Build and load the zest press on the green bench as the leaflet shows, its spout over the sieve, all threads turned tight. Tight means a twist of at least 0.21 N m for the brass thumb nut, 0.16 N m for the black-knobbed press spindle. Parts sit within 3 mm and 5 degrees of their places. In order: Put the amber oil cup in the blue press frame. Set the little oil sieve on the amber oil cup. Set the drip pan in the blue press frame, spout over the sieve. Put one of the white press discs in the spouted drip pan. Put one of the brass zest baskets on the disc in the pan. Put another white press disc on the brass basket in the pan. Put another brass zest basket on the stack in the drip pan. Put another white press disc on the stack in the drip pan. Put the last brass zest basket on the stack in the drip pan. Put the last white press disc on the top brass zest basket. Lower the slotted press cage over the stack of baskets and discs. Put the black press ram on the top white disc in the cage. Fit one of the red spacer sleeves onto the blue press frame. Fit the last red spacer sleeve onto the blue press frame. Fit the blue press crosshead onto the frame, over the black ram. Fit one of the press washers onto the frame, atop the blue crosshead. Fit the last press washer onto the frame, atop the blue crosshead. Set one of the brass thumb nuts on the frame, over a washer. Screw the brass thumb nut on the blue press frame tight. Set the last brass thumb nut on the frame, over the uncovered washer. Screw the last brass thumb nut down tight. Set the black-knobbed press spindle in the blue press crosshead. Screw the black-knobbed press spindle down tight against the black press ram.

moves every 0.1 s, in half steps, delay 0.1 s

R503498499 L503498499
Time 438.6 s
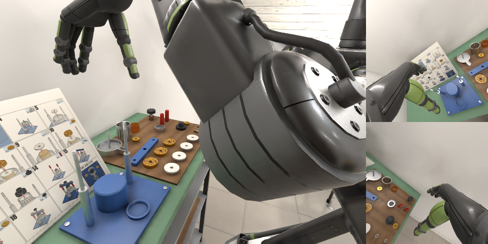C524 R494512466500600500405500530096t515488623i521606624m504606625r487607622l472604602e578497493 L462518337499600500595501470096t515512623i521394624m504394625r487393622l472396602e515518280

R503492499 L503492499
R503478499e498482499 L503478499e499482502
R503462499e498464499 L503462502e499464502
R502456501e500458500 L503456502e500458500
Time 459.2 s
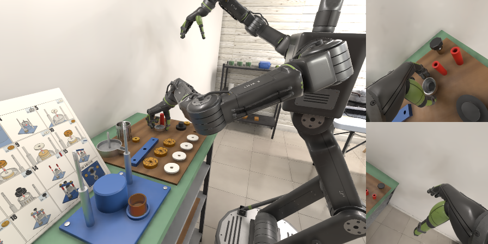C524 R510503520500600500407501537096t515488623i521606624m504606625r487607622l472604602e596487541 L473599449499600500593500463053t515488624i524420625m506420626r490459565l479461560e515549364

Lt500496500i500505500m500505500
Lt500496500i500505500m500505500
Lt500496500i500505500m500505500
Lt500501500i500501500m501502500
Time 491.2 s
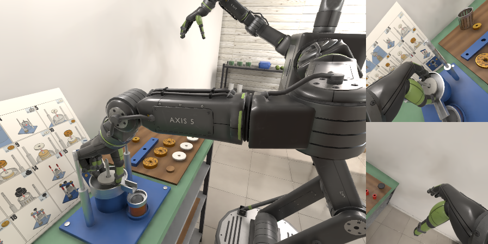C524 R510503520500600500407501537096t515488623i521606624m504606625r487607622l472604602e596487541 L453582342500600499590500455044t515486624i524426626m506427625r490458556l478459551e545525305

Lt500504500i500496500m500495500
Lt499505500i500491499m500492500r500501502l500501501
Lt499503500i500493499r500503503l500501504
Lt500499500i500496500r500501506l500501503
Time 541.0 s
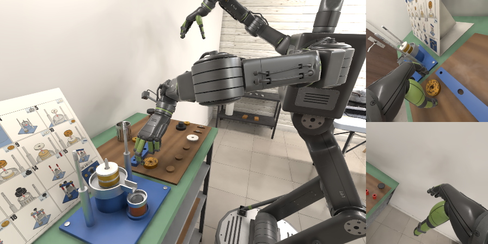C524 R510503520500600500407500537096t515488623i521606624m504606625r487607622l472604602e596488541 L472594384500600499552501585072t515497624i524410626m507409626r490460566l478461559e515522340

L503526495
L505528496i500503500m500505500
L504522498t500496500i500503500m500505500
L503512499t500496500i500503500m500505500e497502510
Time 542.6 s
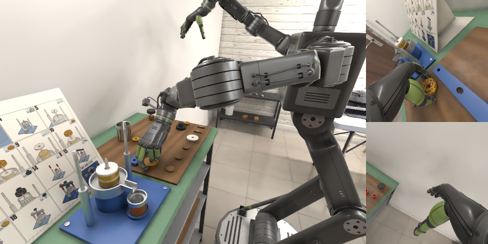C524 R510503520500600500407501537096t515488623i521606624m504606625r487607622l472604602e596487541 L472601383500600499552501585046t515487625i524428626m507425625r490460566l478461559e515524340

Lt502482498i499505499m499507499
L502494501t501485498i499507498r500500497l501500497
L502472501i499509498m500508498r500500497l500500498
L500442500r500500497l500500498
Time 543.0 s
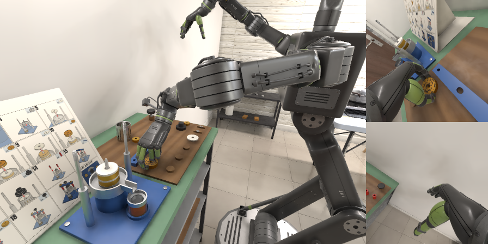C524 R510503520500600500407501537096t515488623i521606624m504606625r487607622l472604602e596487541 L472600383500600499552501585043t515484624i524426625m506426625r490460563l479460557e515524340

L501414498i499509499r500500497l500500498
L503396499501498498500e503456488
Re497504498 L502386501t501485498r500499497l500499498e504450489
L502386501500500500500e505456491
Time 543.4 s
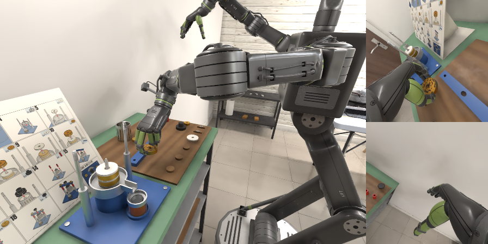C524 R510503520500600500407501537096t515488623i521606624m504606625r487607622l472604602e596487541 L472584383500600500552500585042t515484624i524427625m506426625r490460560l479460554e516517337

L500386500l500499498e505444499
L498388499500502500500r499499498l500499498e508428502
L492400493498510499500e513442494
L483412485500520500500e515462486
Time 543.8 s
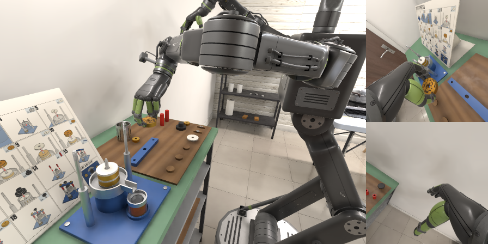C524 R510503520501600500407501537096t515488623i521606624m504606625r487607622l472604602e596488541 L472559383500600500552500585042t515484624i524427626m506426625r490459557l478459552e518505336

L474440478500530500500r500498499e518484473
L467464473500536500500e519492472
L464484470500538500500
L466494471499538502500
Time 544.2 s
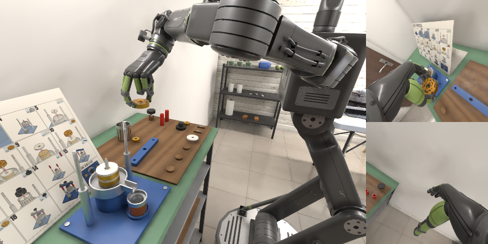C524 R510503520500600500407500537096t515488623i521606624m504606625r487607622l472604602e596487541 L466546379500600500569500573042t515484624i524427626m506426625r490457556l478458551e522499331

L465496472499538502500
L468500472500538500500
L473502470500540500500
L477500468499538502500
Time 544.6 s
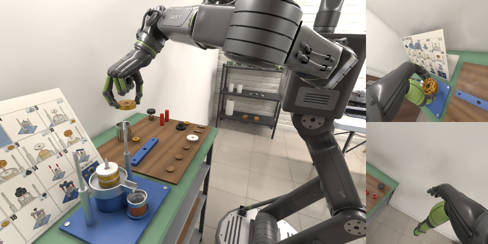C524 R510503520500600500407501537096t515488623i521606624m504606625r487607622l472604602e596488541 L458546372501600499588500547042t515484624i524427626m506426625r490457556l478458551e527503322

L481500465501538503500t500485497
L485500463502538501500
L490500462500538500500
L492500463499538502500
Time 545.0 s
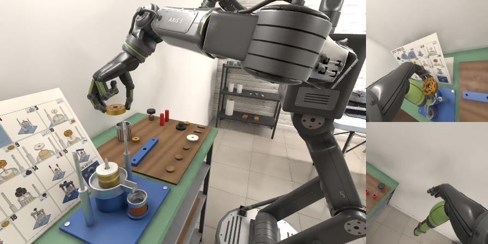C524 R510503520500600500407500537096t515488623i521606624m504606625r487607622l472604602e596488541 L453546365500600499597500523042t515484624i524427626m506426625r490457556l478458551e532506316

L496502460499540502500
L502500457500538500500
L506502455502538501500
L508506456502538501500
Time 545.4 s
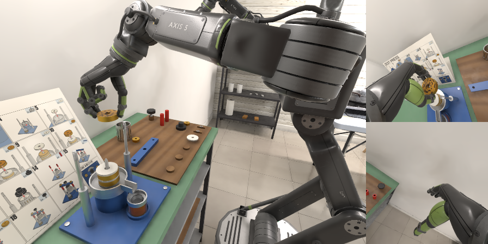C524 R510503520500600500407501537096t515488623i521606624m504606625r487607622l472604602e596488541 L452547356500600499600500494042t514484624i524427626m506426625r490457556l478458551e538509310

L506514455499538502500
L505524456499538502500
L507546465500532500500
L506560474500522500500
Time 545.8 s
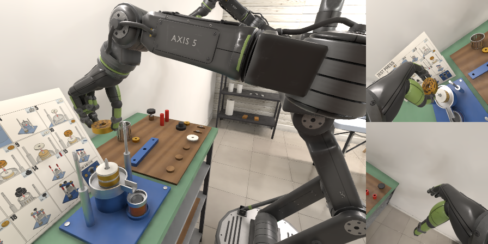C524 R510503520500600500407500537096t515488623i521606624m504606625r487607622l472604602e596488541 L453552345499600499593501463042t514484624i524427626m506426625r490457556l478458551e545513305

L504552486499512502500
L504536498
L503516502
L503502502
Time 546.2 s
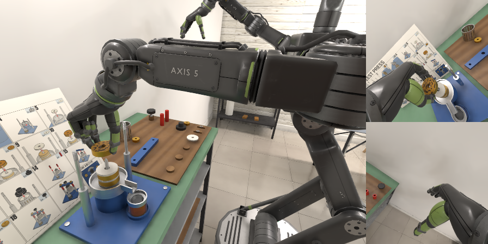C524 R509503520500600500407501537096t515488623i521606624m504606625r487607622l472604602e596488541 L453562343498600499590501456042t514484624i524427626m506426625r490457556l478458551e546515304

hold
hold
L504508500
L506520501501500503500
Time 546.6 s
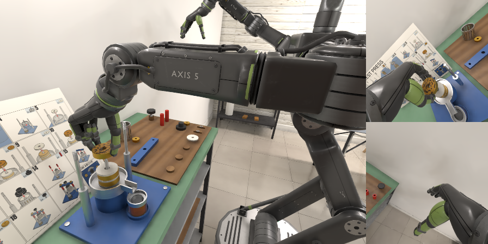C524 R510503520500600500407501537096t515488623i521606624m504606625r487607622l472604602e596488541 L453563343498600499590501456042t514484624i524427626m506426625r490457556l478458551e546515304

L506520501
L504516500
L503520502
L502526501
